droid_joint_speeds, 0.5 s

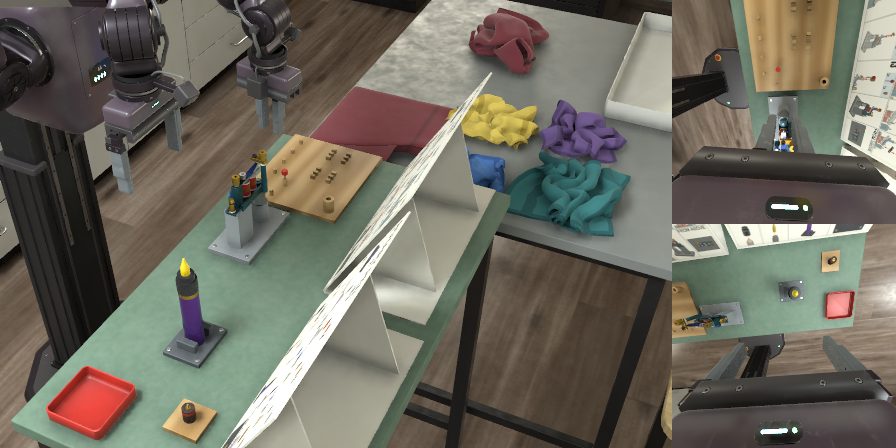R joints 163 36 -146 101 -84 51 129, 442 -289 328, 0 0 -100, 0 -100 0, 110. L joints 141 15 -127 107 -55 41 -97, 442 53 199, -1 0 -100, 99 -11 -1, 21. Torso joints 752. Base. Camera 1134 -1083 1047, -34 69 -63, 90 44 0

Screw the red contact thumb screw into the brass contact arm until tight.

[0.00, 0.00, 0.00, 0.00, 0.00, 0.00, 0.00, 0.00, -0.19, 0.26, 0.13, 0.13, -0.24, -0.24, 1.66, 0.80, 0.001, 0.000, 0.000, 0.000]
